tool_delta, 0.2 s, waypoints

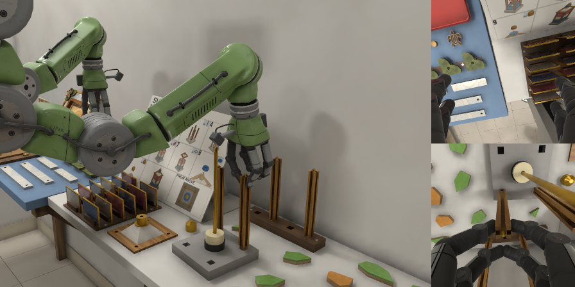R 84 365 903, 14 98 11, -61 -1 79, 10, tips 19 -12 145, 18 13 145, -18 5 143, -18 -5 143. L -361 338 1310, 0 100 0, 47 0 -88, 126, tips 18 74 147, 18 -74 147, -18 -74 147, -18 74 147. Base. Camera 561, 0 30 95, 100 -1 0

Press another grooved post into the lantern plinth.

R502500512501501500490t500528483i500460473m500465473r500536473 L501500500500500500500 B501500500
